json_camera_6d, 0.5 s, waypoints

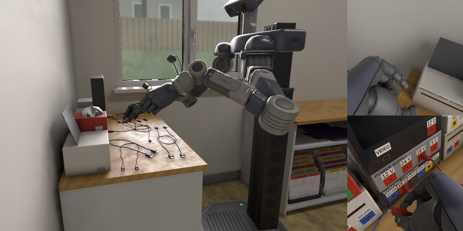R -244 24 1221, -49 79 -36, -73 -15 66, 1, tips 16 36 124, 16 58 125, 6 45 63, -10 43 56, -22 42 51. L -108 -24 864, -61 57 55, 56 -19 81, 18, tips 15 -24 124, 16 -70 125, 6 -43 75, -10 -40 66, -22 -39 60. Base. Camera 1175, 0 -97 -23
{"right": {"position": [-0.244, 0.024, 1.221], "rotation": [-0.468, -0.593, -0.655, -0.733, -0.154, 0.663], "gripper": 0.001, "thumb": [0.016, 0.036, 0.124], "index": [0.016, 0.058, 0.125], "middle": [0.006, 0.045, 0.063], "ring": [-0.010, 0.043, 0.056], "little": [-0.022, 0.042, 0.051]}, "left": {"position": [-0.108, -0.024, 0.864], "rotation": [-0.568, -0.797, 0.206, 0.555, -0.187, 0.810], "gripper": 0.018, "thumb": [0.015, -0.024, 0.124], "index": [0.016, -0.070, 0.125], "middle": [0.006, -0.043, 0.075], "ring": [-0.010, -0.040, 0.066], "little": [-0.022, -0.039, 0.060]}, "base": [0.000, 0.000, 0.000]}

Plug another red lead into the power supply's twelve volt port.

{"right": {"position": [-0.281, -0.003, 1.231], "rotation": [-0.649, -0.655, -0.386, -0.323, -0.222, 0.920], "gripper": 0.000, "thumb": [0.017, 0.045, 0.121], "index": [0.017, 0.048, 0.122], "middle": [0.006, 0.045, 0.063], "ring": [-0.010, 0.044, 0.056], "little": [-0.021, 0.042, 0.051]}, "left": {"position": [-0.109, -0.024, 0.864], "rotation": [-0.569, -0.795, 0.208, 0.557, -0.187, 0.809], "gripper": 0.018, "thumb": [0.015, -0.023, 0.124], "index": [0.015, -0.070, 0.125], "middle": [0.006, -0.043, 0.075], "ring": [-0.010, -0.040, 0.066], "little": [-0.021, -0.039, 0.060]}, "base": [0.000, 0.000, 0.001]}
